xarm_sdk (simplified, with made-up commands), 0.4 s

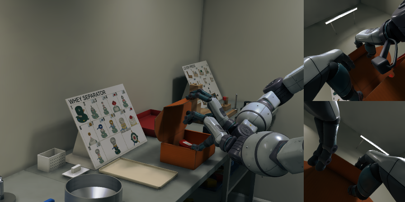R 684 60 222, 99 -8 -7, 7 -1 100, 49, tips 22 27 153, 30 97 153, 6 97 153. L 624 194 142, 85 -24 -47, -39 30 -87, 82, tips 22 -8 151, 30 -110 154, 6 -111 154. Base. Camera 165 1702 645, 38 -89 -23, -91 -40 5
right.set_servo_cartesian([683.7, 59.6, 221.8, 93.8, 0.0, 85.2])
right.set_gripper_position(351)
right.move_thumb(21.7, 27.3, 153.0)
right.move_index(29.9, 97.1, 153.4)
right.move_middle(5.9, 96.5, 153.4)
left.set_servo_cartesian([624.3, 193.7, 142.3, -118.2, 9.4, -111.1])
left.set_gripper_position(584)
left.move_thumb(21.9, -8.4, 151.0)
left.move_index(29.8, -110.5, 154.4)
left.move_middle(6.2, -110.6, 154.1)
base.move(0.0, 0.0, 0.0)

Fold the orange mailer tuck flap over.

right.set_servo_cartesian([684.5, 60.4, 221.1, 93.9, 0.0, 85.2])
right.set_gripper_position(563)
right.move_thumb(21.7, 8.8, 153.1)
right.move_index(29.9, 111.1, 154.7)
right.move_middle(5.9, 109.7, 154.2)
left.set_servo_cartesian([623.4, 195.5, 136.4, -118.4, 9.5, -111.2])
left.set_gripper_position(711)
left.move_thumb(21.1, 8.1, 148.6)
left.move_index(29.7, -110.7, 154.4)
left.move_middle(6.3, -110.8, 154.1)
